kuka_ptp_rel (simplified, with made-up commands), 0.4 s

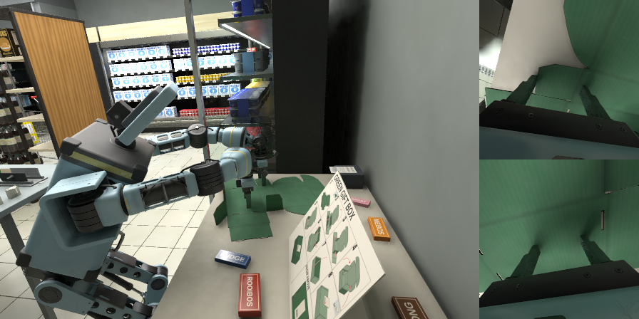R joints 128 -4 -103 58 -79 81 -113, 581 54 15, 0 0 -100, -10 -100 0, 79. L joints 130 17 -117 40 -65 78 -165, 701 239 14, 0 -3 -100, -7 -100 3, 84. Torso joints 311. Base. Camera 386 -962 604, 16 92 -35, 98 -20 -7

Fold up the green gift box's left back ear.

R: PTP_REL {A1 0.00, A2 -0.06, A3 -0.01, A4 -0.07, A5 0.01, A6 0.02, A7 -0.01}
R: GRIP(79.5)
L: PTP_REL {A1 -0.12, A2 0.09, A3 0.21, A4 -0.28, A5 0.21, A6 0.11, A7 -0.26}
L: GRIP(47.9)
